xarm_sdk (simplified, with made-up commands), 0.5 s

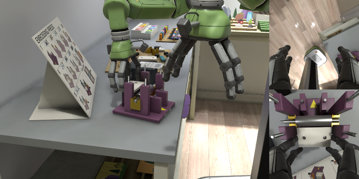R 528 93 879, -11 5 -99, 48 88 -1, 86, tips 18 -50 146, 18 52 146, -18 42 146, -18 -42 146. L 384 457 1018, 0 0 -100, 72 -70 0, 126, tips 18 74 147, 18 -74 147, -18 -74 147, -18 74 147. Base. Camera 548 1036 1229, -5 -93 -36, -100 5 0
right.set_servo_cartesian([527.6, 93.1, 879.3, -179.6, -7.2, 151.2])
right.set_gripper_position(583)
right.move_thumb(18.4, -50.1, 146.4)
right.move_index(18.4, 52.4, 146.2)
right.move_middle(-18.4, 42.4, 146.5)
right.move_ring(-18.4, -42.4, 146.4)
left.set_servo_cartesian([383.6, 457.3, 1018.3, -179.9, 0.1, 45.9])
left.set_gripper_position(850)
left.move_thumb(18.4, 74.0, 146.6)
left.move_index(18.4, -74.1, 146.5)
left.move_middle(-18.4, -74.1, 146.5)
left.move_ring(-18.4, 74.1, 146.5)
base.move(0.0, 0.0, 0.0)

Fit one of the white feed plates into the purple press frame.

right.set_servo_cartesian([527.3, 93.1, 873.9, -179.8, -7.0, 151.3])
right.set_gripper_position(620)
right.move_thumb(18.4, -60.1, 146.4)
right.move_index(18.4, 61.3, 146.2)
right.move_middle(-18.4, 52.4, 146.5)
right.move_ring(-18.4, -52.4, 146.4)
left.set_servo_cartesian([383.6, 457.5, 1018.2, -179.9, 0.1, 45.9])
base.move(-0.1, 0.1, 0.0)
